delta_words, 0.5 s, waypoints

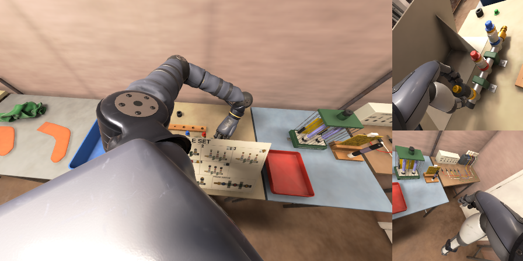R 550 197 -130, 0 100 0, 83 0 55, 96, tips 15 -12 123, 21 106 124, 4 106 125, -13 107 122, -28 104 102. L 132 614 350, 1 100 0, 65 0 76, 29, tips 15 -25 124, 24 -69 125, 6 -68 125, -10 -41 57, -22 -41 51. Base. Head 57 58. Camera 734, 0 85 53, 100 0 0

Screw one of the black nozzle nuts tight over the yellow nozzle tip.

R left 1t500500500 L left 1 up 1 away 1 cw 60 close 15t501483495i499508498m500508497r500498499l500500500 B500500500
